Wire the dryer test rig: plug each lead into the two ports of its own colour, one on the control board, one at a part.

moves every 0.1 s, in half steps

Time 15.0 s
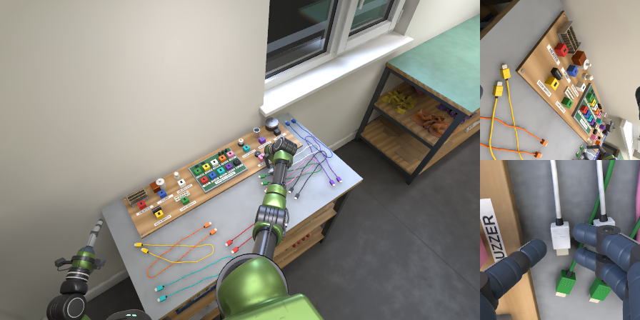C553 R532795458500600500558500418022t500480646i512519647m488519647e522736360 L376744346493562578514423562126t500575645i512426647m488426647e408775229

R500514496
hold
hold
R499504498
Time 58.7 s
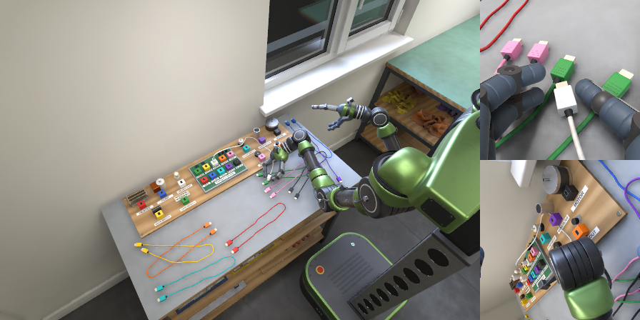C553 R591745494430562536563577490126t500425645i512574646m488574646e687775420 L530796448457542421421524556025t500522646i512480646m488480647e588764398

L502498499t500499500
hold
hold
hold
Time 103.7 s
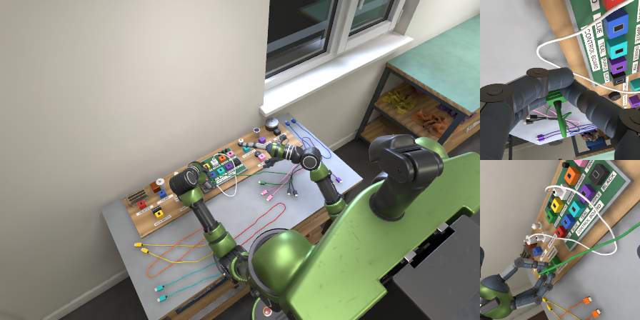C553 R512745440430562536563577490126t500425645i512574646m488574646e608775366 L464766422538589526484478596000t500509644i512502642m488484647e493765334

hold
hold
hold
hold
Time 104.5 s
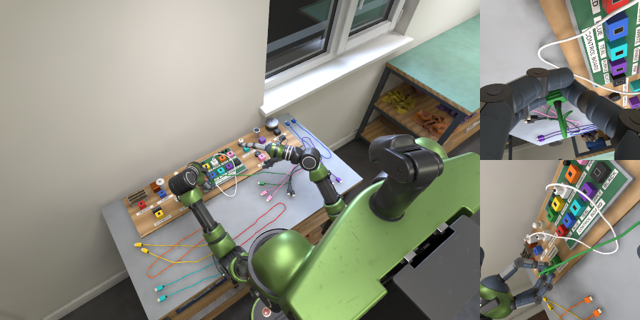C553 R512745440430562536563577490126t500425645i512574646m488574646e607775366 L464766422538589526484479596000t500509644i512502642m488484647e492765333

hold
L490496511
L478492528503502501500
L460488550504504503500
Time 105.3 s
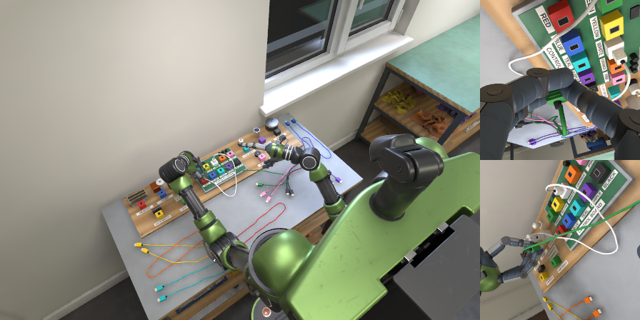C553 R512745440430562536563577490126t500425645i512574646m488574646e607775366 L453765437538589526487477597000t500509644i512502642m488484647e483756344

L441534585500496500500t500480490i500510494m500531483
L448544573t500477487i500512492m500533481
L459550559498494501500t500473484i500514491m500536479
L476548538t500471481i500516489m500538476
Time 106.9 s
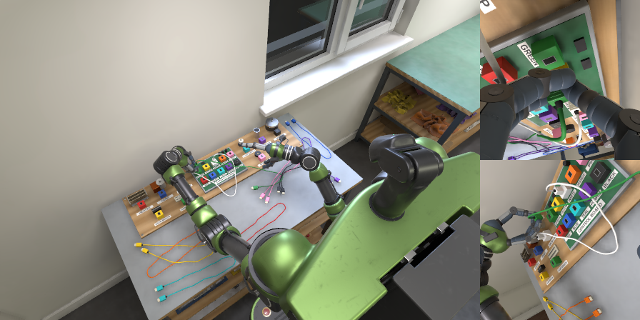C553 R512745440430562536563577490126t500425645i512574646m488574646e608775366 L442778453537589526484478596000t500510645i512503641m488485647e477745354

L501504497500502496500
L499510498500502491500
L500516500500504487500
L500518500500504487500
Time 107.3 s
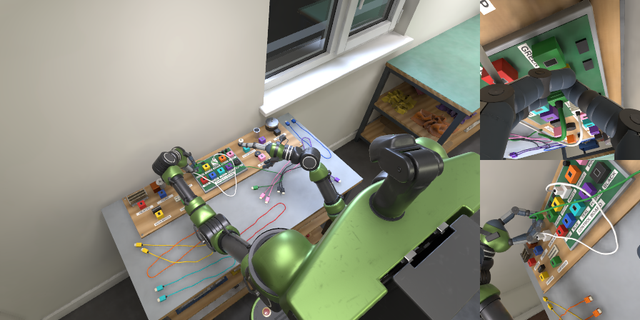C553 R512745440430562536563577490126t500425645i512574646m488574646e608775366 L442780453541587525485479597000t500510645i512503641m488485646e475744354

L500516500500504491500t500483491m500518494
L499514498
L501512497
L501510497
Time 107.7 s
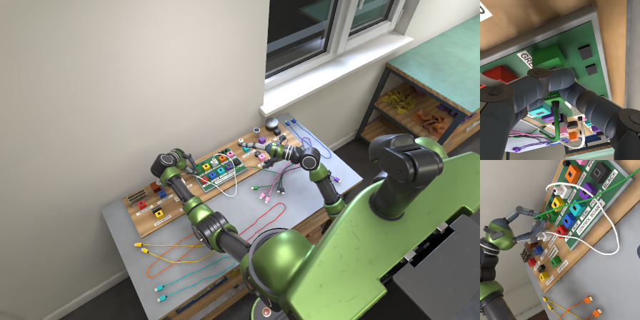C553 R512745440430562536563577490126t500425645i512574646m488574646e608775366 L442782453545586525486480597000t500507643i512503642m488483648e474742355

L501510497
L502508499
Lt500482490i500506497m500524490
L502506499t500479488i500509495m500527488
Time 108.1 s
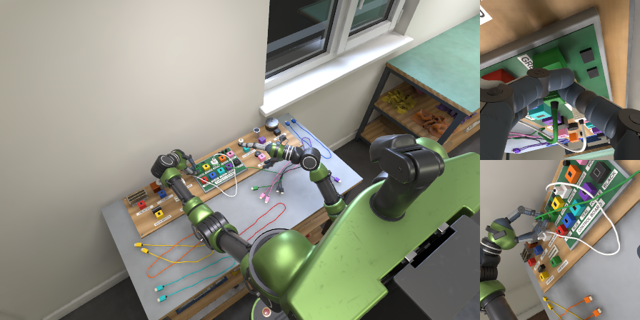C553 R512745440430562536563577490126t500425645i512574646m488574646e608775366 L442784453545586525486480597000t500507643i512503642m488483648e474742355

Lt500476485i500512494m500530486
Lt500473482i500514492m500533484
Lt500470479i500516490m500536481
Lt500469477i500516489m500537480
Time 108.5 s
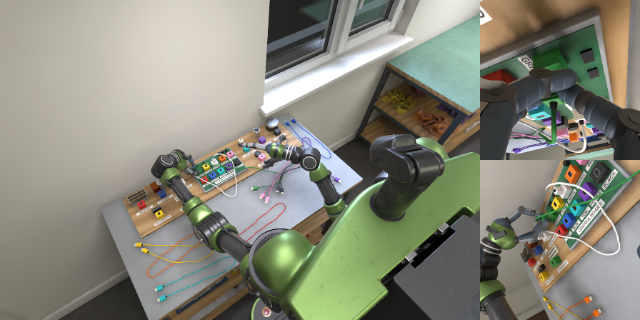C553 R512745440430562536563577490126t500425645i512574646m488574646e607775366 L442784453546586525486480597000t500506642i512505641m488482648e474742355

L500506500499500498500t500470478
L498510501493502494500
L499512503485502496500
L501512506477504502500
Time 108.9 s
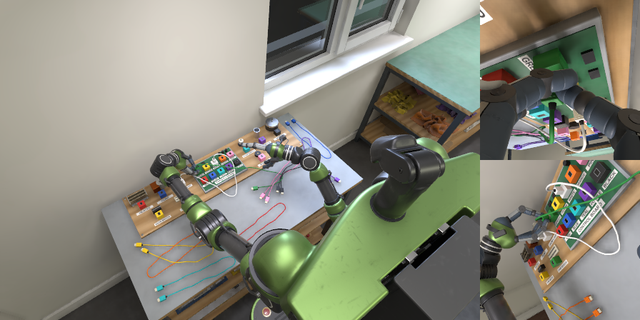C553 R512745440430562536563577490126t500425645i512574646m488574646e607775366 L442784453548585521486483598000t500505642i512505640m488482648e472739357

L503512507475502512500
L505512506475502518500
L506514504484500517500
L503516501
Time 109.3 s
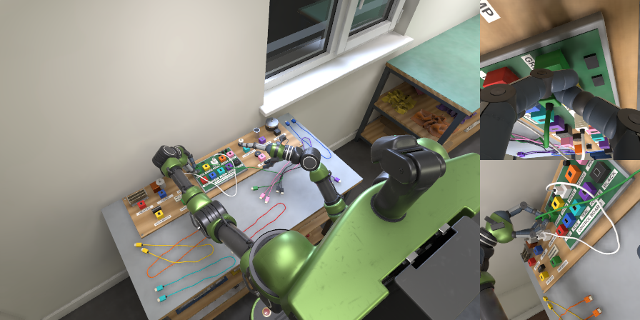C553 R512745440430562536563577490126t500425645i512574646m488574646e607775366 L442784454542590509488495599000t500503640i512506640m488481648e472733362

L501518497501498497500
L497520495509500487500
L495518494515500480500
L494516492515500480500
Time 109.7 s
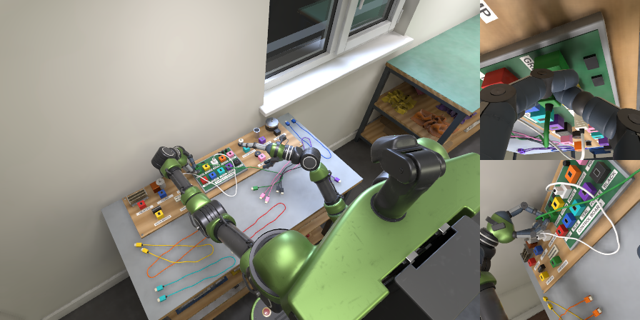C553 R512745440430562536563577490126t500425645i512574646m488574646e607775366 L442785454547588512488493599000t500503640i512506640m488481648e471733362

L495516494511498486500
L498514496505498496500
L502514499496498506500
L505512502487500519500
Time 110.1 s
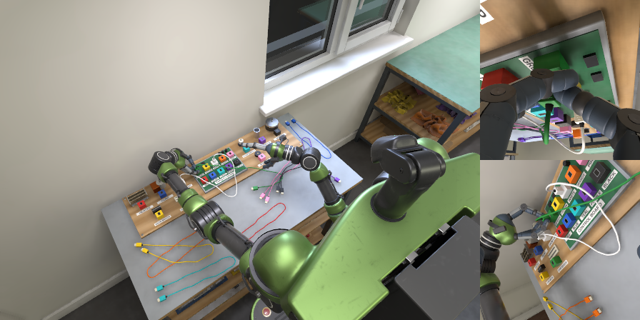C553 R512745440430562536563577490126t500425645i512574646m488574646e607775366 L442785453551584516487490599000t500503640i512506640m488481648e470733361

L508512503482500526500
L509514505481500529500
L507516501486498522500
L504518498494498512500
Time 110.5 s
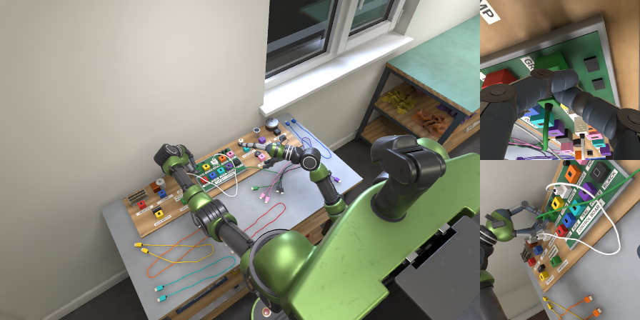C553 R512745440430562536563577490126t500425645i512574646m488574646e607775366 L442785454539592507488497599000t500503640i512506640m488480648e473733363

L500518496502498499500
L497520495506500490500
L497520495507500488500
L497518495
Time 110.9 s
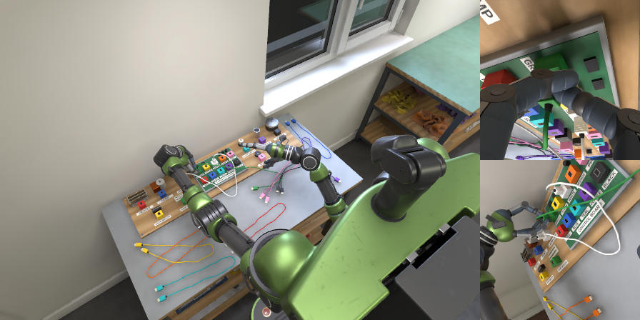C553 R512745440430562536563577490126t500425645i512574646m488574646e607775366 L442785454542590509488495599000t500503640i512506640m488480648e472733362

hold
hold
hold
L501516497498500501500
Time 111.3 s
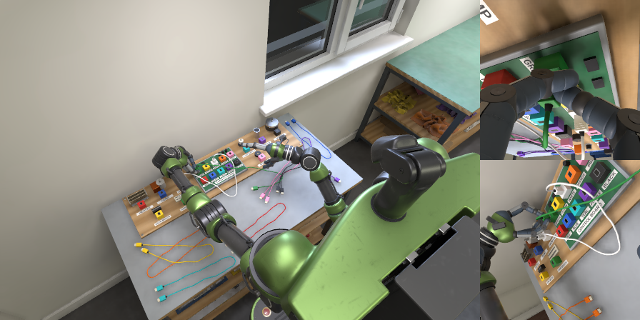C553 R512745440430562536563577490126t500425645i512574646m488574646e607775366 L442785454544589510488495599000t500503640i512506640m488481648e472733362

L501518497494500501500
L502518499490500498500
L501518497490500494500
L500518496496500491500
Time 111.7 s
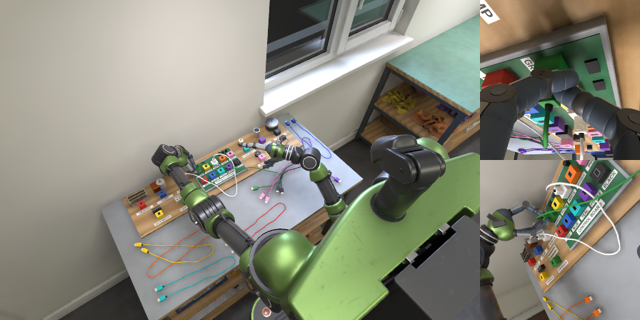C553 R512745440430562536563577490126t500425645i512574646m488574646e607775366 L442786454546588506488499599000t500503640i512506640m488481648e470729364

L499516494503498492500
L500516496502498499500
L503516496496498506500
L505516497487500515500
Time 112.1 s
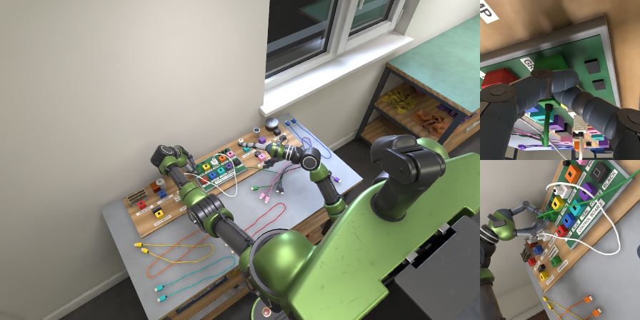C553 R512745440430562536563577490126t500425645i512574646m488574646e607775366 L442786454547588506488500599000t500503640i512506640m488481648e470727365

L506516499482500522500
L506516499482500522500
L506516499
L505518496499500503500
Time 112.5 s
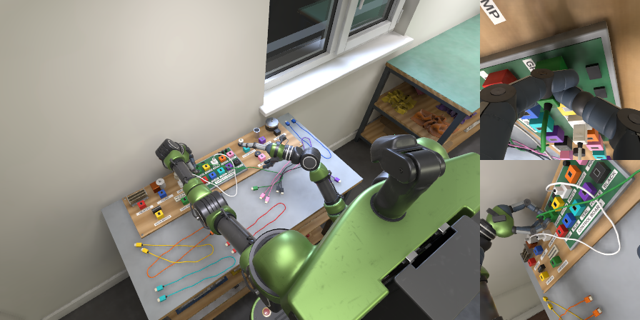C553 R512745440430562536563577490126t500425645i512574646m488574646e607775366 L442786454538592498488507599000t500503640i512506640m488480648e472727367

L501518493506500490500
L499520494509500487500t500474482i500514491
hold
L501518493
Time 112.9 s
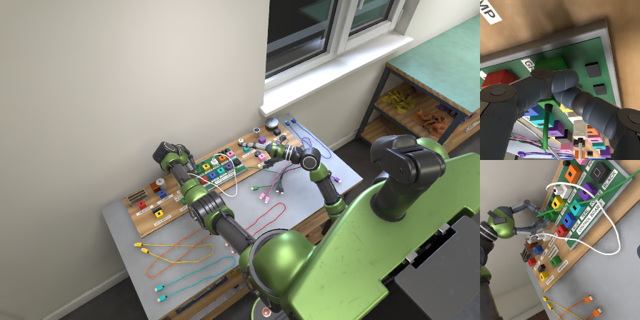C553 R512745440430562536563577490126t500425645i512574646m488574646e607775366 L442786454544590502488503599000t500503640i512506640m488481648e470726366

hold
hold
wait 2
L502512495
L502506495t500479487i500511494m500531487
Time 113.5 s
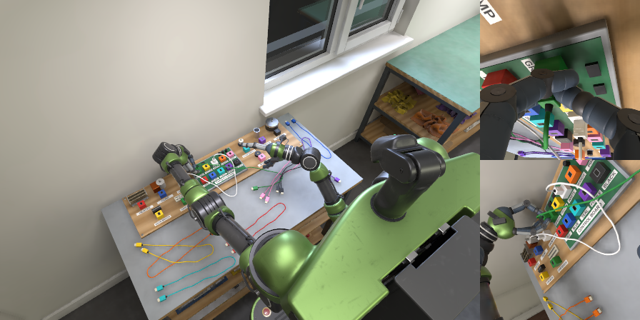C553 R512745440430562536563577490126t500425645i512574646m488574646e607775366 L442786454544590502488503599000t500503640i512506640m488481648e470726366

L502504495t500492496i500504498m500511497
Lt500501500i500499500m500499500
Lt500502500i500498500m500498500
L502506495t500502500i500497500m500497500
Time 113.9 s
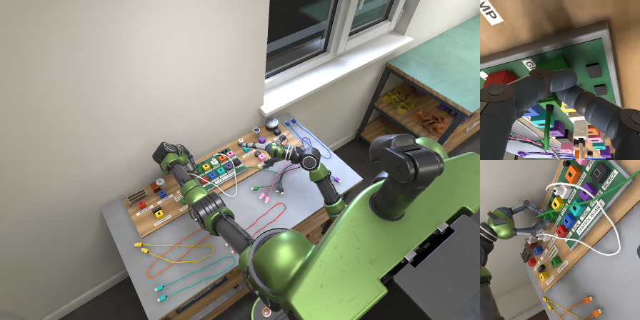C553 R512745440430562536563577490126t500425645i512574646m488574646e607775366 L442786454544590502488504599000t500506641i512505640m488479649e471727366

Lt500503499i500496500m500496499
Lt500509502i500482504m500496498
Lt500512503i500479506m500499498
Lt500512504i500478507m500503499
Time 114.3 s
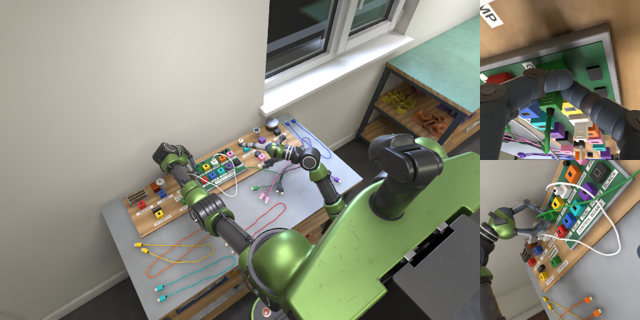C553 R512745440430562536563577490126t500425645i512574646m488574646e607775366 L442786454544590502488503599009t500513642i512498640m488475647e471728365

Lt500508503i500479508m500504500
Li500478508m500504500
Li500479507
Li500482505m500504499
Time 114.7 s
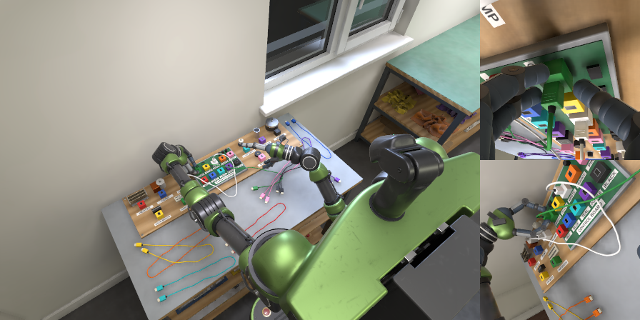C553 R512745440430562536563577490126t500425645i512574646m488574646e608775366 L442787453544590502488504599024t500520645i512478647m488479647e471728365

L504498498i500497500m500502499
L502494495i500505499
Lt500501500i500508498
L503494492
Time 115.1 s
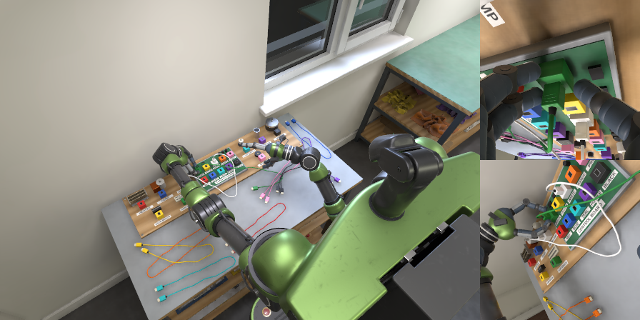C553 R512745440430562536563577490126t500425645i512574646m488574646e608775366 L442787453544590502488503599025t500520645i512477647m488480647e471729365

L504494494
L504494494
L504494494
L504494494
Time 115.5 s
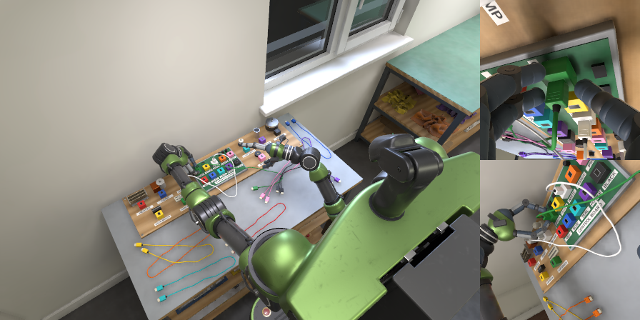C553 R512745440430562536563577490126t500425645i512574646m488574646e608775366 L442786453544590502488503599024t500521645i512480646m488480646e471730364

L505494496
hold
hold
hold
L499492498
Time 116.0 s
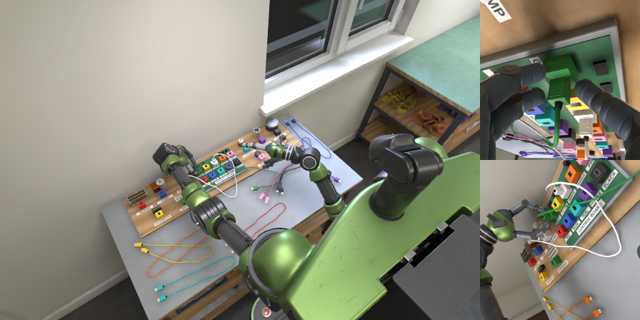C553 R512745440430562536563577490126t500425645i512574646m488574646e608775366 L442785452544590502488503599024t500521645i512480646m488480646e472731364

L496482497
L492466497
L489454496
L488442493497498508500
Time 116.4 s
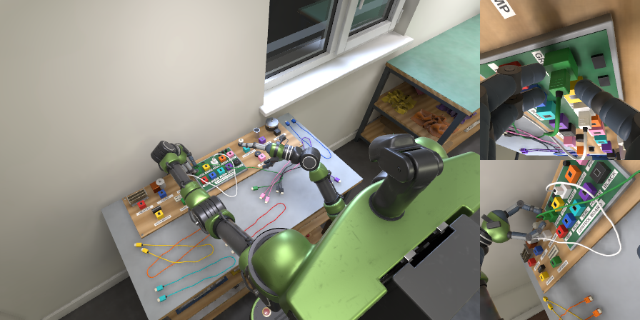C553 R512745440430562536563577490126t500425645i512574646m488574646e608775366 L441781452544590502488503599024t500521645i512480646m488480646e471730364

L486438484490496520500
L483432464480492536500
L477434438471488547500
L474448408464486550500
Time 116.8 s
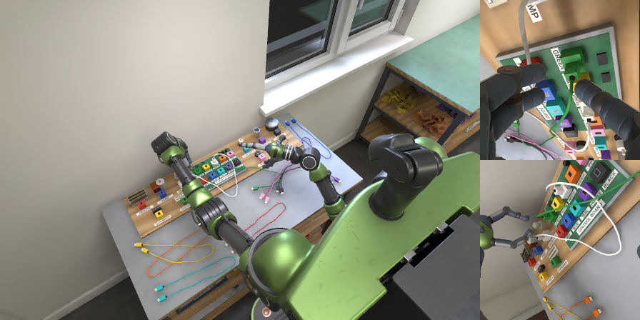C553 R512745440430562536563577490126t500425645i512574646m488574646e608775366 L438771447528596495483510598024t500521645i512480646m488480646e474733364

L472468389461484549500
L473486378461484545500
L475496372465484543500
L476500370469484541500
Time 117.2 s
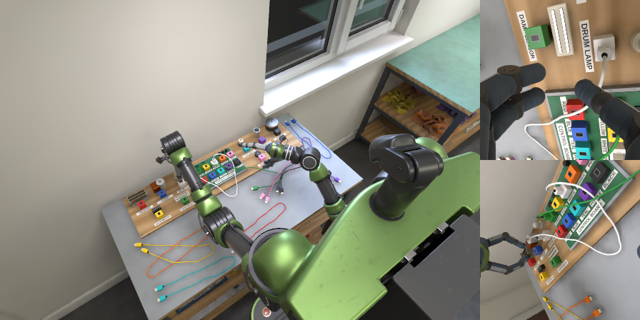C553 R512745440430562536563577490126t500425645i512574646m488574646e608775366 L432767428503597476470523592024t500521645i512480646m488480646e480743359

L478500369469484541500
L478502369470484541500
L479506371470484539500
L481510370470484539500
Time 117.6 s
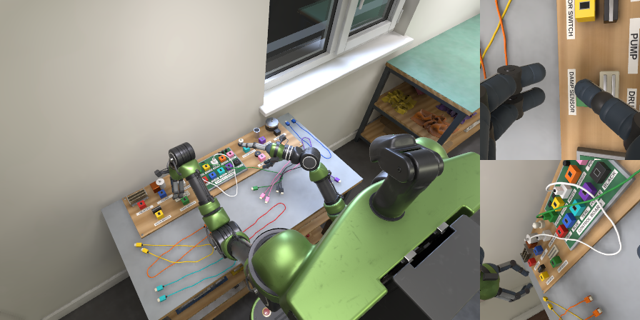C553 R512745440430562536563577490126t500425645i512574646m488574646e607775366 L428767406484590460455529584024t500521645i512480646m488480646e486754350

L481512370467484538500
L482510369467484538500
L482510369467484538500
L482508369470484539500
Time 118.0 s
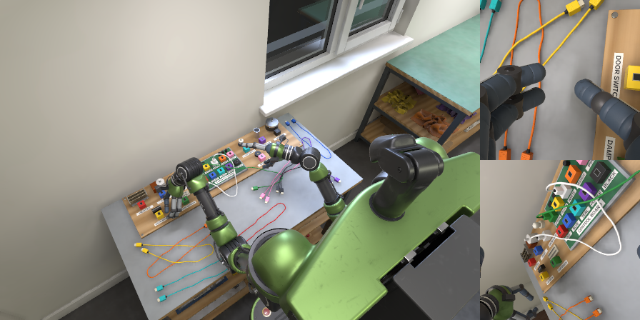C553 R512745440430562536563577490126t500425645i512574646m488574646e607775366 L424769384470577443441531574024t500521645i512480646m488480646e493762340

L482508369471486538500
L482508369471486538500
L482508373472486535500
L485508388475488532500
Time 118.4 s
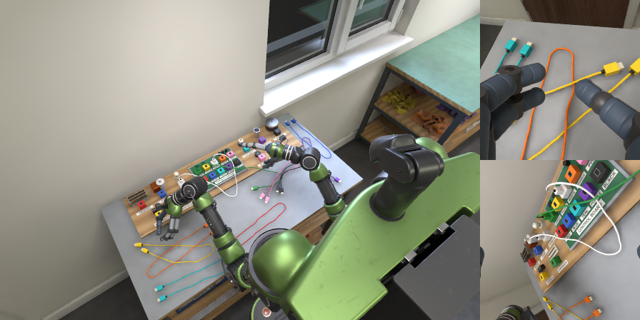C553 R512745440430562536563577490126t500425645i512574646m488574646e607775366 L421770362461559429428528564024t500521645i512480646m488480646e500769326

L489506406477490526500
L493504430481492520500
L496502449487494515500
L497500470
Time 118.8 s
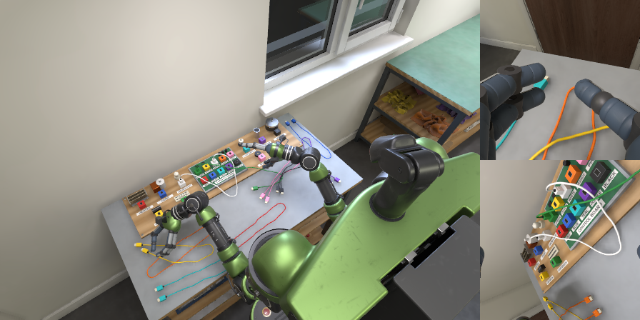C553 R512745440430562536563577490126t500425645i512574646m488574646e607775366 L419770348458545421421525557024t500521645i512480646m488480646e505772318

L499500485495498504500
hold
hold
L502498499
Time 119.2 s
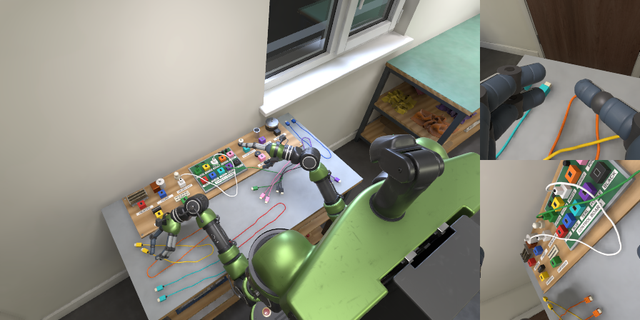C553 R512745440430562536563577490126t500425645i512574646m488574646e607775366 L418771346458542420420525555024t500521645i512480646m488480646e506773317

hold
B500498500
B500493500
B500484500
B500475500
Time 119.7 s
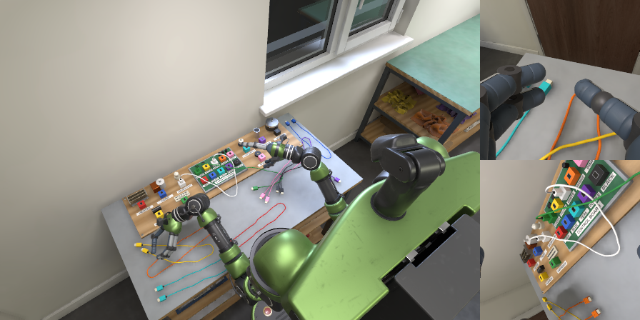C553 R513745441430562536563577490126t500425645i512574646m488574646e610775367 L420771347458543420421525555024t500521645i512480646m488480646e508773319

B500467500
B501460500
B501453499
B501447499
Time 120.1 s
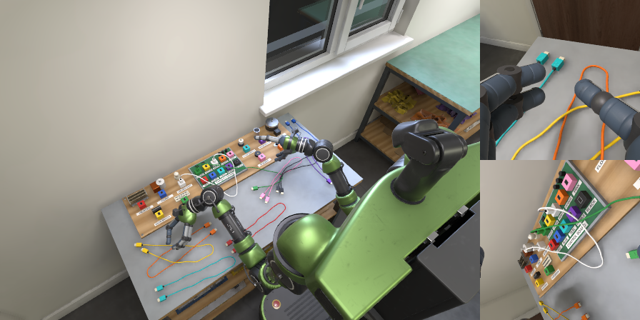C553 R528745451430562536563577490126t500425645i512574646m488574646e623775377 L434770357457543420421525555024t500521645i512480646m488480646e522773328

B500442500
B500438500
B500434500
B501431499
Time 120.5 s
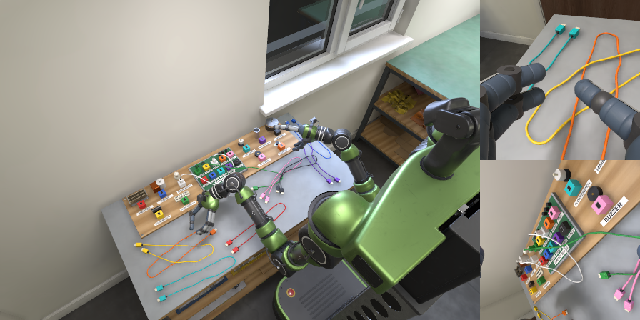C553 R550745466430562536563577490126t500425645i512574646m488574646e645775392 L456770372457543420421525556024t500521645i512480646m488480646e544773343

B501428500
B501427500
B500428500
B500430499
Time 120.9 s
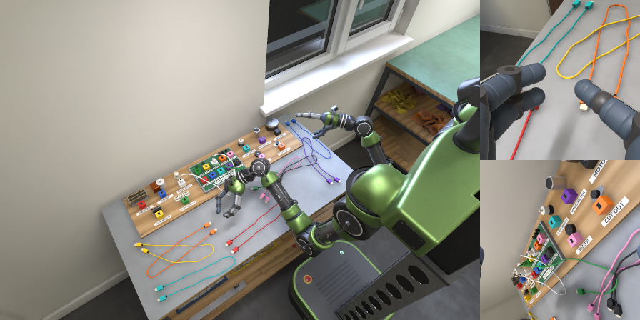C553 R575745484430562536563577490126t500425645i512574646m488574646e671775409 L482770390457542420421525556024t500521645i512480646m488480646e569773361

B501432499
B501435500
B501439500
B500443499
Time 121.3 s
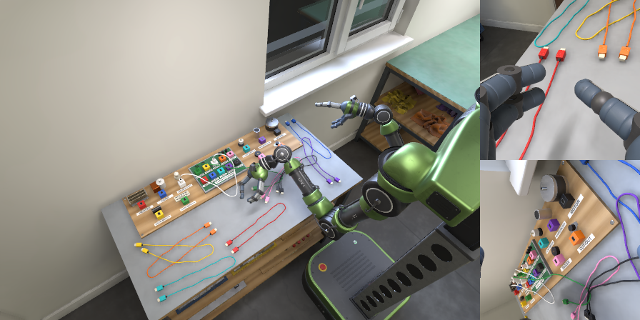C553 R599745500430562536563577490126t500425645i512574646m488574646e694775425 L505770406457542420421525556024t500521645i512480646m488480646e592773377

B500449499
B500456500
B501463500
B501471500
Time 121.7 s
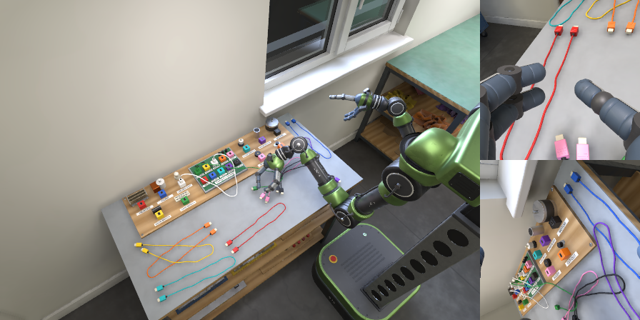C553 R615745511430562536563577490126t500425645i512574646m488574646e710775436 L521770418457542420421524556024t500521645i512480646m488480646e608773388

B500479500
B500487500
hold
hold
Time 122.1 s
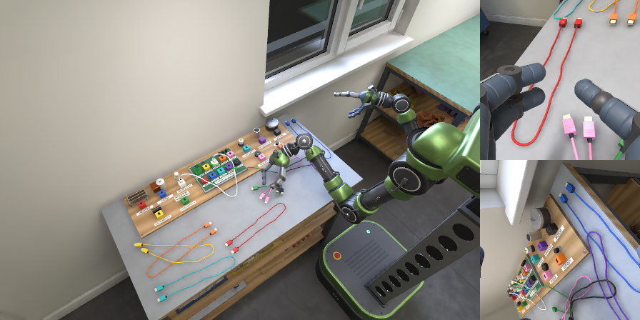C553 R620745515430562536563577490126t500425645i512574646m488574646e715775440 L526770421457542420421524556024t500521645i512480646m488480646e613773392

hold
hold
hold
hold
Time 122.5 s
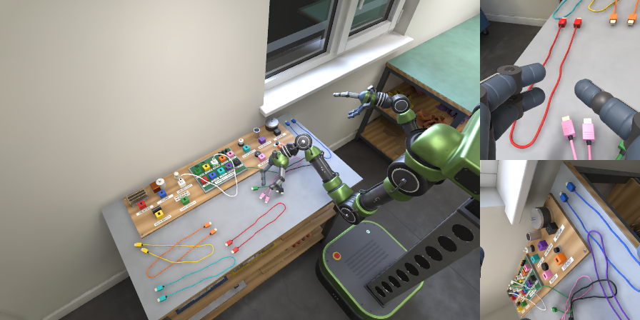C553 R620745514430562536563577490126t500425645i512574646m488574646e715775440 L526771421457543420421525556024t500521645i512480646m488480646e613773392

hold
hold
L502504499
L506524499500502500500
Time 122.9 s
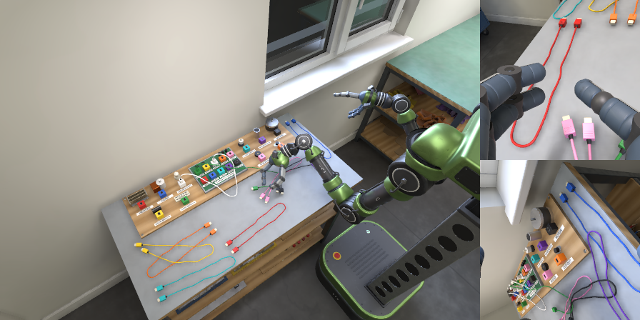C553 R620745514430562536563577490126t500425645i512574646m488574646e715775440 L526771421457543420421525556024t500521645i512480646m488480646e613773392

L513548500
L517566499500504500500
L520574500
L518576500501504502500
